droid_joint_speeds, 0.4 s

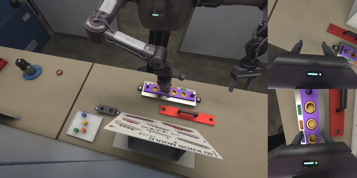R joints 88 13 -102 94 -57 -1 -96, 438 95 58, 3 34 -94, 100 -8 0, 68. L joints 119 105 -117 127 -70 -23 -58, 421 433 142, 49 12 -87, 25 -97 0, 70. Torso joints 755. Base. Camera 825 -18 767, -45 -12 -88, -17 98 -4

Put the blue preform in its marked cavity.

[0.05, 0.48, 0.09, 0.27, -0.09, -0.12, 0.36, 0.61, 0.00, 0.00, 0.00, 0.00, 0.00, 0.00, 0.00, 0.37, 0.000, 0.000, 0.000, 0.000]
